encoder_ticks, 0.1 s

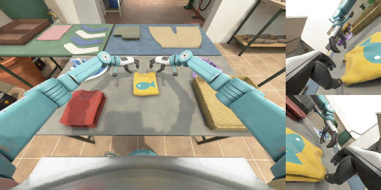R joints 69 21 -63 50 108 -40 -64, 675 -83 874, 25 30 -92, 44 81 39, 39, tips 15 20 124, 21 74 125, 4 74 125. L joints 69 20 -65 53 105 -36 -59, 672 63 874, 26 -30 -92, -45 80 -39, 40, tips 15 -20 124, 21 -74 125, 4 -74 125. Torso joints 288. Base. Head 0 56. Camera 147 0 1330, 56 0 -83, 0 -100 0
2837,2287,1328,2618,3278,1599,1320,39,15,20,124,21,74,125,4,74,125,2836,2279,1305,2649,3246,1643,1381,40,15,-20,124,21,-74,125,4,-74,125,288,0,0,2048,2049,2686

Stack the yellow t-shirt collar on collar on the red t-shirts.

2825,2276,1364,2583,3312,1527,1193,39,15,20,124,21,74,125,4,74,125,2823,2270,1342,2620,3283,1571,1257,40,15,-20,124,21,-74,125,4,-74,125,288,0,0,2048,2050,2685
